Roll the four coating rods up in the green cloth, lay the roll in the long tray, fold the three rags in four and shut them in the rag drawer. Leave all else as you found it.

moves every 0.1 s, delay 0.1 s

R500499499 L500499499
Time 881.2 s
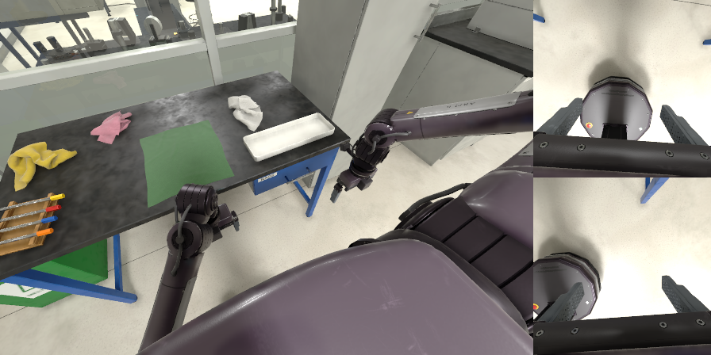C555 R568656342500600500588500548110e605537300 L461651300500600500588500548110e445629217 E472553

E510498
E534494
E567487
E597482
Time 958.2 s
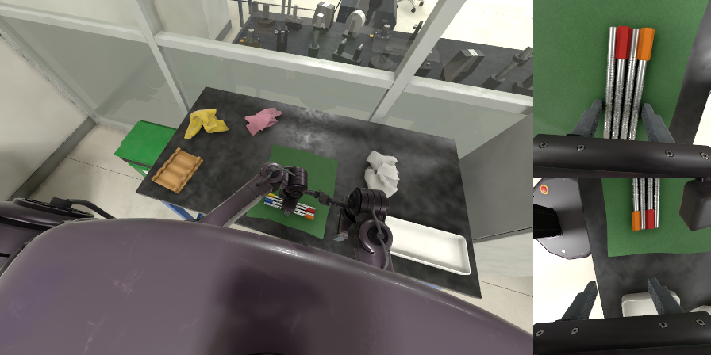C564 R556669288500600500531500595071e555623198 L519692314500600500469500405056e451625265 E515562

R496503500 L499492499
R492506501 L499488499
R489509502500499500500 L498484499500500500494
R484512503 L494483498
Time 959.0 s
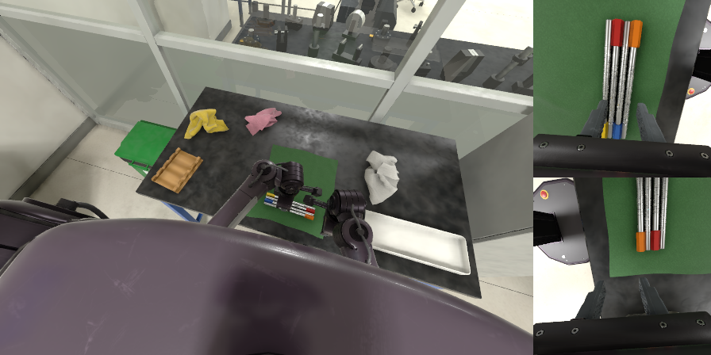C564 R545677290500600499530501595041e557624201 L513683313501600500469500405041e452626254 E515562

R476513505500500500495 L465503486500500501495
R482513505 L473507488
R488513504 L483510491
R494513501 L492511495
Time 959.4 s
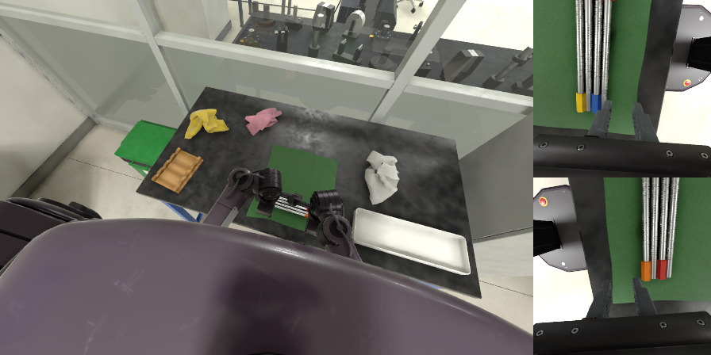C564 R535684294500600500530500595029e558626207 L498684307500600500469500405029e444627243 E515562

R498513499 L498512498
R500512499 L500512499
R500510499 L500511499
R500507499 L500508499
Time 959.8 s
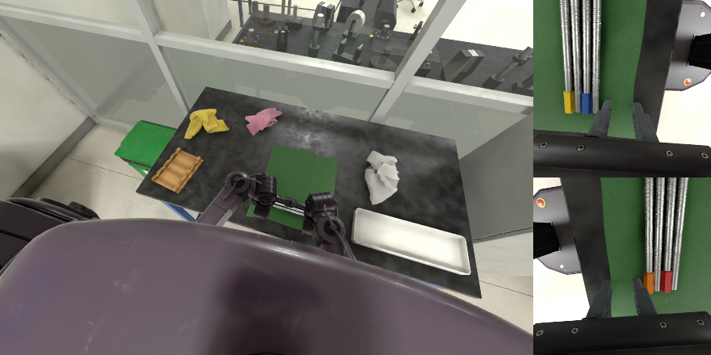C564 R534690294500600500530500595029e557626207 L496689306500600500469500405029e440627246 E515562

R500504499 L499505500
hold
L500500499
hold
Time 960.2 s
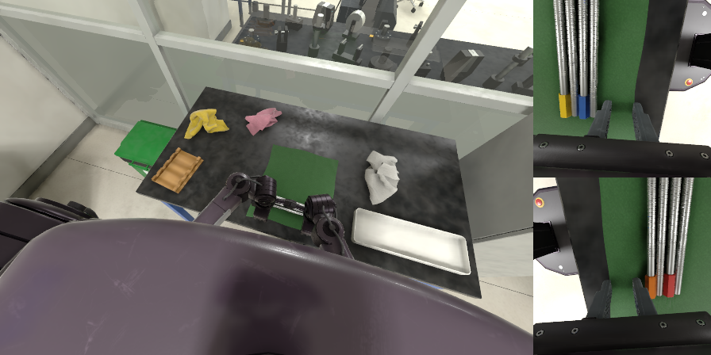C564 R534692294500600500530500595029e556626207 L496692306500600500469500405029e437626248 E515562

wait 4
R500500499 L501500499
hold
hold
hold
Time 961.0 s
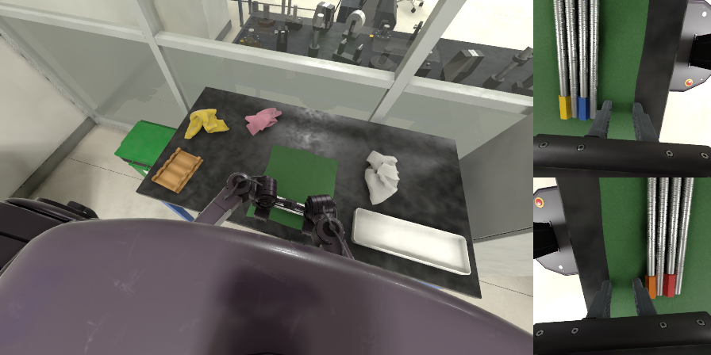C564 R534692294500600500530500595029e556626207 L496692306500600500469500405029e437626249 E515562

R500501500 L500500499
R500502500 L500501500
R501503501 L500502501
R501504501 L500502501
R500504500
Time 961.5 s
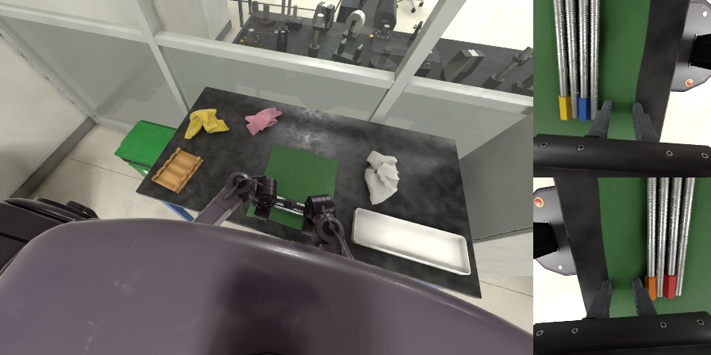C564 R535693294500600500530500595029e556626207 L497692307500600500469500405029e437626249 E515562

hold
L500501500
R500503499 L500502500
hold
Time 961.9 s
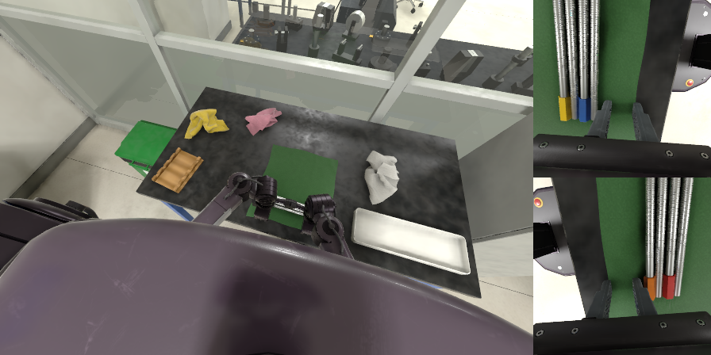C564 R535693295500600500530500595029e556626208 L497693307500600500469500405029e437626251 E515562

R500502499 L500501499
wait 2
R500503499500501500497 L500502499500500500497
R500503500
L500501500
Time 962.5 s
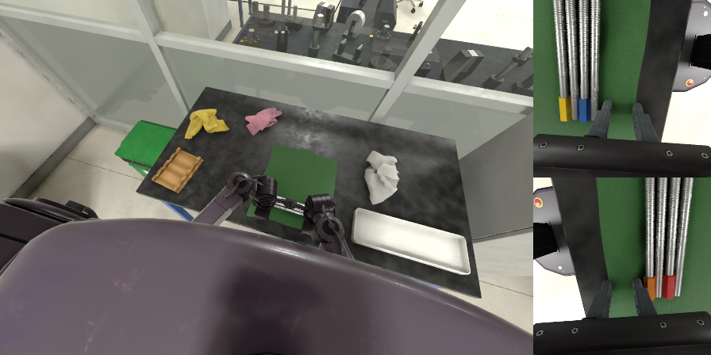C564 R535693295500600500531500595029e556626208 L497693307500600500469500405029e437626251 E515562

hold
R501502499
hold
R500502499500500500497 L500502499500500500497
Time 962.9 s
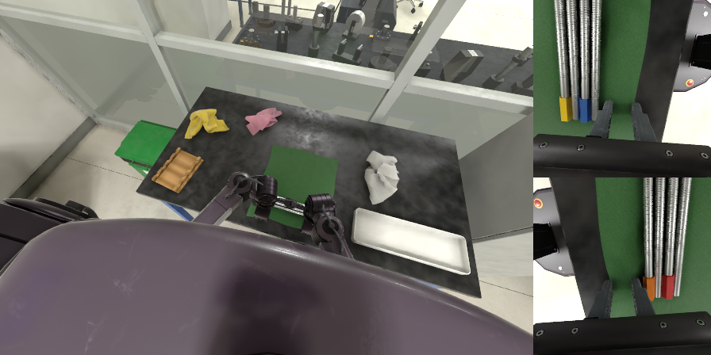C564 R535693295500600500531500595026e555626208 L497693307500600500469500405026e437626251 E515562

R500503499500500500508 L500501499500500500496
hold
hold
R500502499500500500497 L500502500
hold
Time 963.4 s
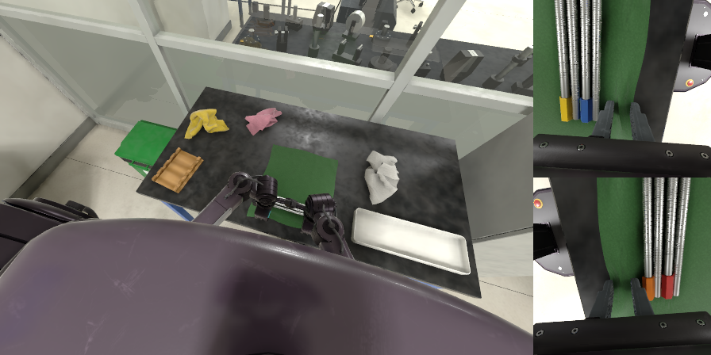C564 R535693295500600500531500595024e555626208 L497693308500600500469500405022e437626251 E515562

R500503499
R500503499500500500508 L500501499
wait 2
R500502499
hold
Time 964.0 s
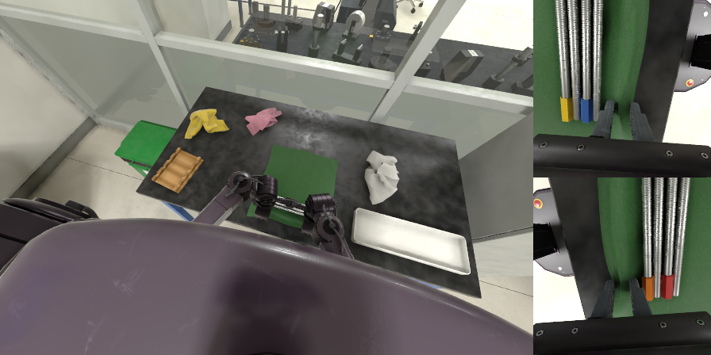C564 R535693295500600500531500595021e555626208 L497693308500600500469500405022e437626251 E515562

R500503499
hold
L499502499
R500502499
hold
R500503499 L500501499
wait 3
R500502499
L499502499
R500503499
hold
L500501499
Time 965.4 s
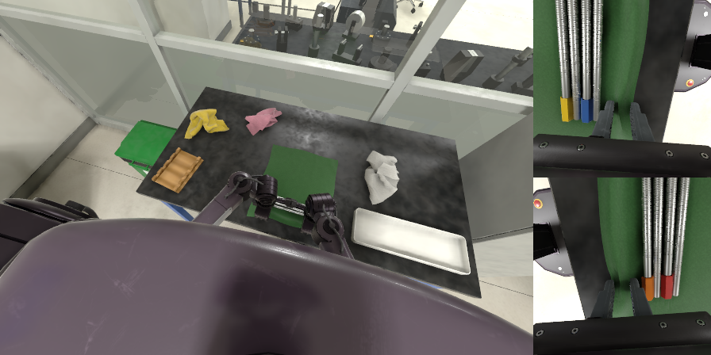C564 R535693295500600500531500595021e555626208 L497693308500600500469500405022e437626251 E515562

hold
hold
R500502499
L499502499
hold
R500503499
L500501499
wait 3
R500502499
hold
hold
R500503499
hold
hold
L499502499
hold
R500502499 L500501499
hold
R500503499
hold
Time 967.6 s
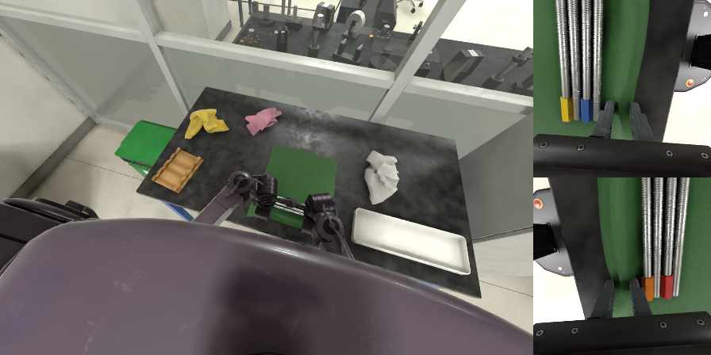C564 R535693295500600500531500595021e555626208 L497693308500600500469500405022e437627251 E515562

hold
L499502499
hold
R500502499
L499501499
R500503499
R500503499500500500497 L500501499501500500497
R500503499500500500496
R500502499500500500508 L500502500
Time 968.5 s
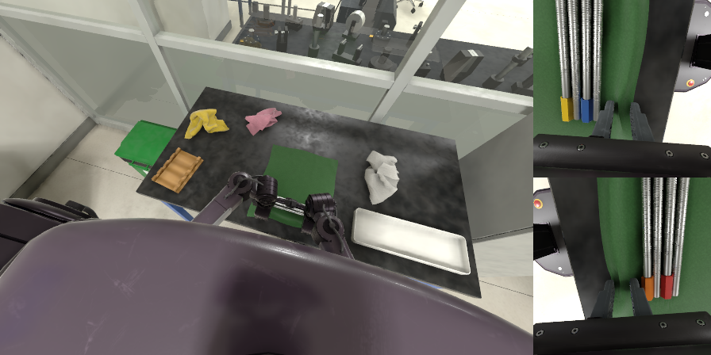C564 R535693295500600500531500595021e555626208 L497693308500600501469500405022e437626251 E515562

hold
R500503499
L499501499
R500503499500499499491 L500501499500500500497
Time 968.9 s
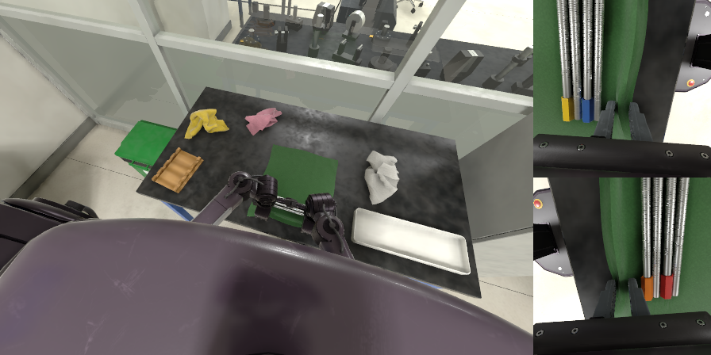C564 R535693295500600500531500595018e555626208 L497693308500600500469500405019e437626251 E515562

R500503499500499499497
R501503499500500500500
hold
R500502499
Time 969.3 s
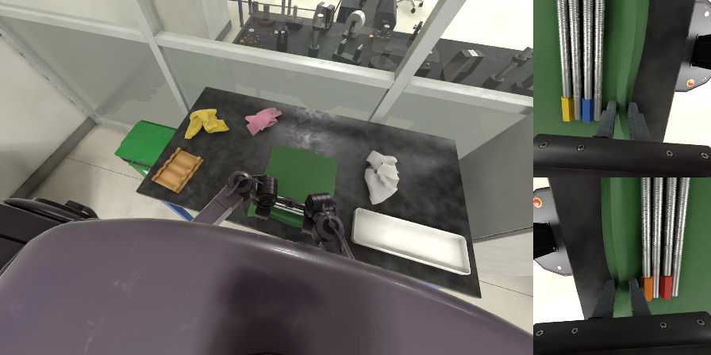C564 R535693296500600500530500595017e556626209 L497693308500600500469500405016e437626251 E515562

hold
R500503499500500500497 L500501499500500500497
L500501500500500500508
R500503500500500500508
hold
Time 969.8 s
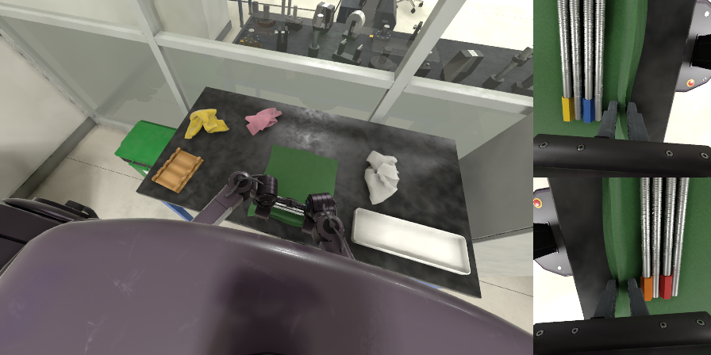C564 R535693296500600500531500595016e555626209 L497693308500600500469500405013e437626251 E515562

L500502499
hold
R500503499500500500497 L500501499500500500497
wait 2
R500503499500500500508
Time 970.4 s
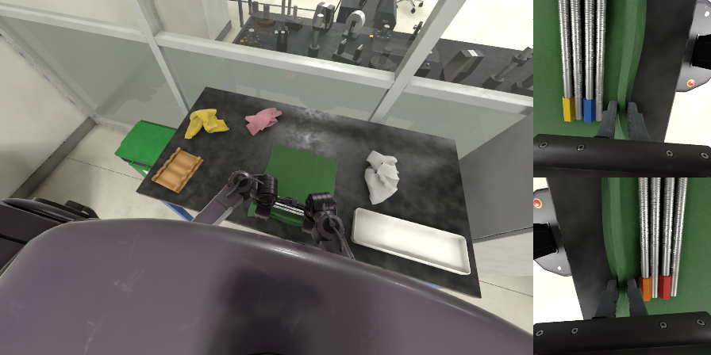C564 R535693296500600500531500595014e555626209 L497693308500600500469500405014e437626251 E515562

hold
hold
R500503499500500500497 L500502499500500500497
hold
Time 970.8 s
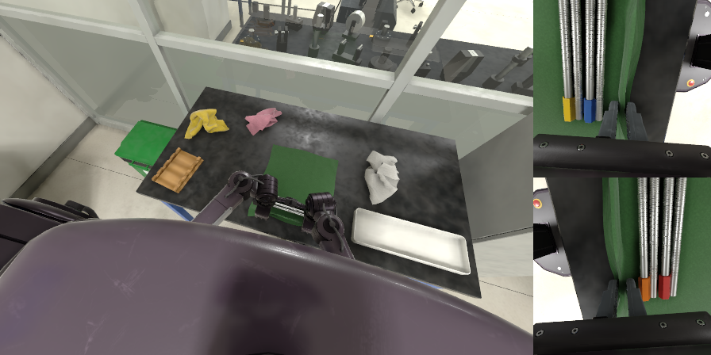C564 R535693296500600500531500595012e555626209 L497693308500600500469500405008e437626252 E515562

L500501499
R500503499500500500507
hold
hold
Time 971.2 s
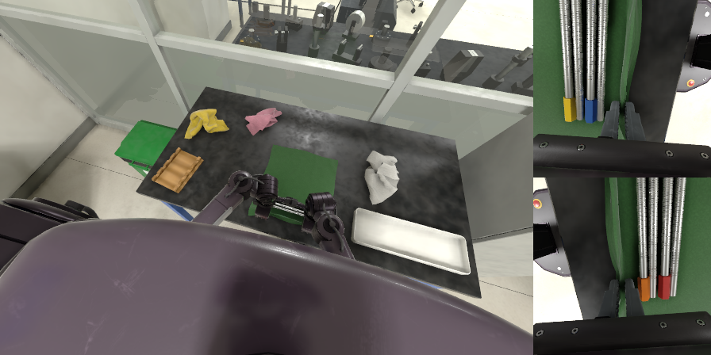C564 R535693296500600500531500595008e555626209 L497693309500600500469500405008e437626252 E515562

R500504499500500500497
L500501500
R500503499
R500503499500500499508
L499502499
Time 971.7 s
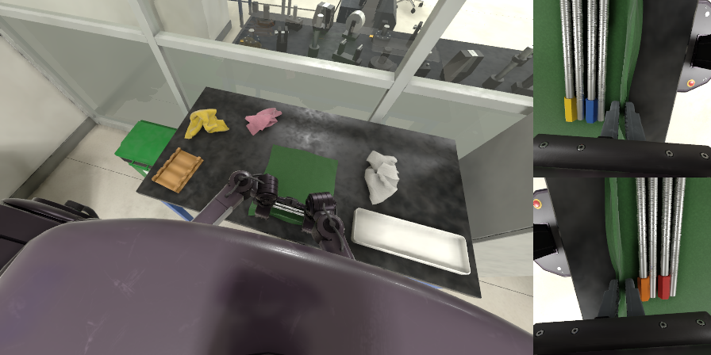C564 R535693296500600500531500595008e555626209 L497693309500600500469500405008e437626252 E515562

hold
R501504499500500500497 L499501499500500500497
R501504499500500500497
hold
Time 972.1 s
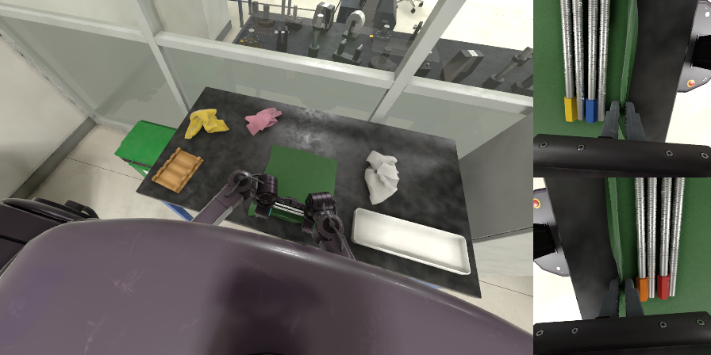C564 R535693296500600500531500595008e555626209 L497693309500600500469500405008e437626252 E515562

R500503499 L500502500
R500503498499500500505
hold
R500504498500500500497
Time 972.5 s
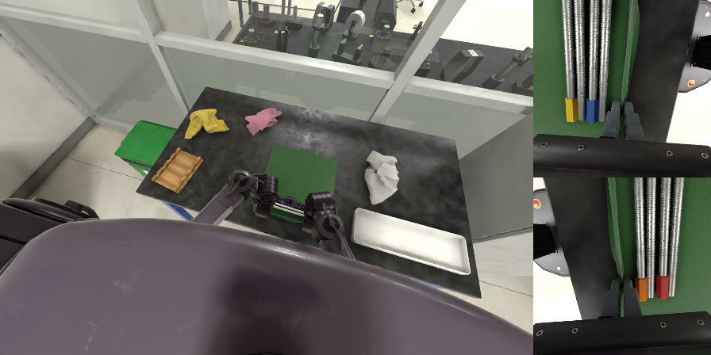C564 R535693297500600500531500595004e555626209 L497693309500600500469500405005e437626252 E515562

R501504499 L499501499
L499501499500500500507
R501503499500500500508
hold
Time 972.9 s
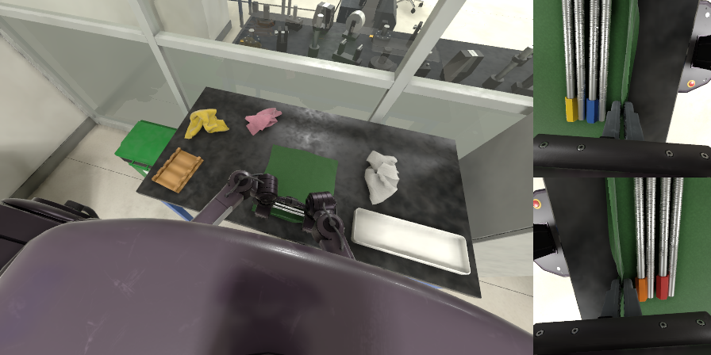C564 R535693297500600500531500595003e555626209 L498693309500600500469500405005e438626252 E515562

L499502499
L499502499500500500490
hold
R500503499500500499495 L499502500
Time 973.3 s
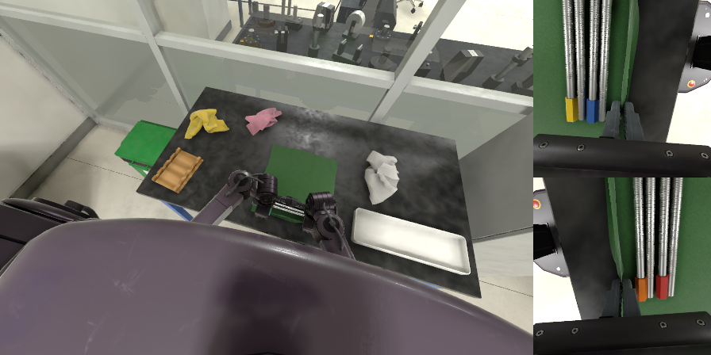C564 R535693297499600500531500595003e555626209 L498693309501600500469500405006e437626252 E515562

L499501500
hold
L499502499
hold
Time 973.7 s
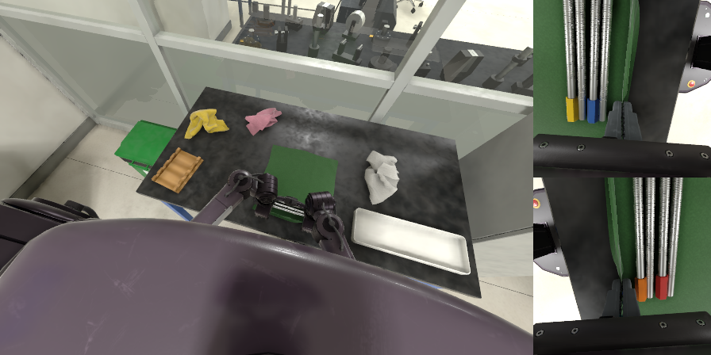C564 R535693297500600500531500595002e555626209 L498693309501600500469500405002e438627252 E515562

L499501499
hold
hold
L499502499
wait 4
Le500501493
Le500501488
Le498500490
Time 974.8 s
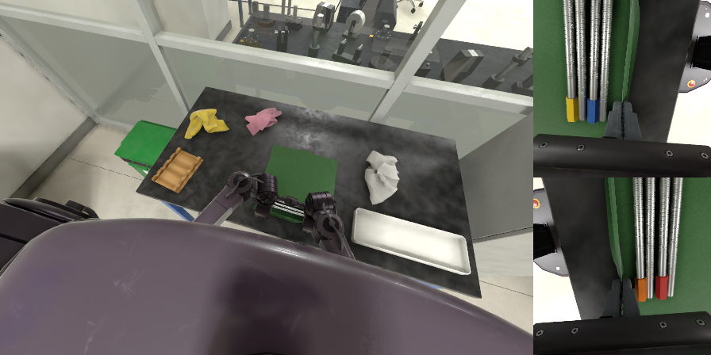C564 R535693297500600500531500595002e555626209 L498693309501600500469500405002e438626250 E515562

Le498499492
Le498499492
Le498499492
R501502498 L499501499
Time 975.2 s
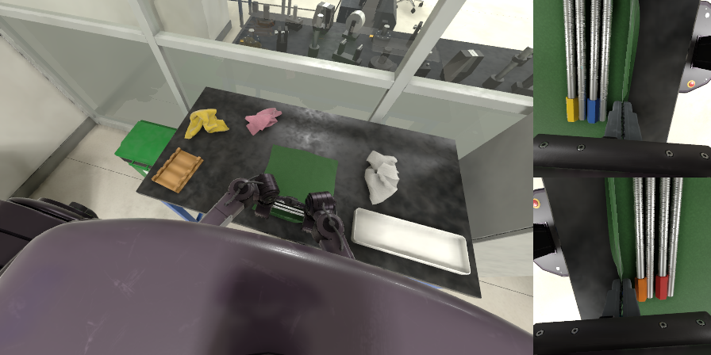C564 R535693297500600500531499595002e555626209 L498693309501600500469500405002e438627246 E515562

R501501499499500500500 L499500499
R500498499 L499497499500500501500
R500495499 L499494499
R501492500 L500492500
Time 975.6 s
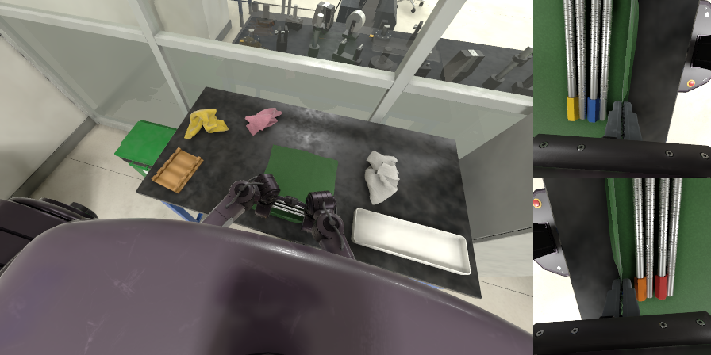C564 R535692296500600500531500595002e555626209 L497692309500600500469500405002e438626244 E515562

R501491500499500500500 L500491501499500501500
R502492502498500501500 L501492503498500501500
R502493505497500501500 L501493505498500501500
R502495506497500501500 L501494506497500501500
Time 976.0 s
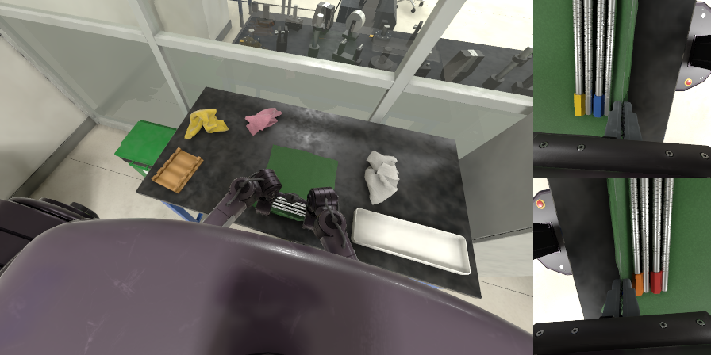C564 R536689298499600498531503595002e554626210 L498689310499600498469498405002e441627244 E515562

R502497506497500501500 L502496507496500501500
R503498506496500500500 L502498506496500502500
R503499507495500500500 L502499507496500502500
R503499507495500501500 L502499508496500501500
